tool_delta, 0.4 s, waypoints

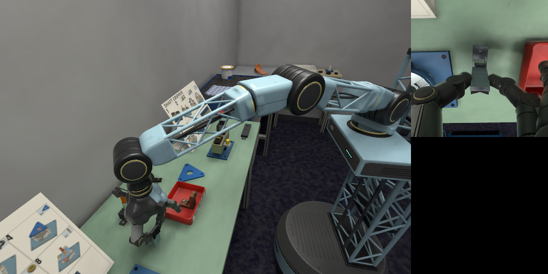R -183 561 364, -1 100 0, 40 0 92, 23, tips 0 -24 175, 30 102 173, 0 23 178, -30 102 173. Camera 1511, -2 53 85, 100 4 0

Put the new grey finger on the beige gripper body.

R500500496500500500485t500523491i500492504m500465484r500493503
